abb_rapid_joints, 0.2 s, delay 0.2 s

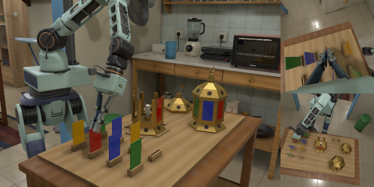R joints -41 49 -46 104 8 33 76, 553 -70 119, 13 -47 -88, -96 -27 0, 3. Torso joints 388. Camera 1311 -483 480, -75 60 -28, 62 79 2
MoveAbsJ [-41.3,48.9,-46.2,104.4,7.9,33.1,76.3], vmax, fine, tool0;
g_MoveTo 2.8;
Set_torso [387.6];

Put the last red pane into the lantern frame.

MoveAbsJ [-41.6,48.3,-46.5,104.4,7.6,33.5,76.3], vmax, fine, tool0;
g_MoveTo 0.0;
